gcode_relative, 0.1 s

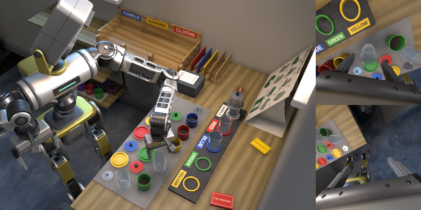R 287 -227 349, 0 0 -100, 0 -100 0, 110. L 444 166 122, 0 0 -100, -41 -91 0, 77. Base. Camera 994 -350 1209, -50 47 -73, 69 72 -2

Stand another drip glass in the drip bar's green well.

T2 G91 G1 X-0.1 Y-0.2 Z-6.3
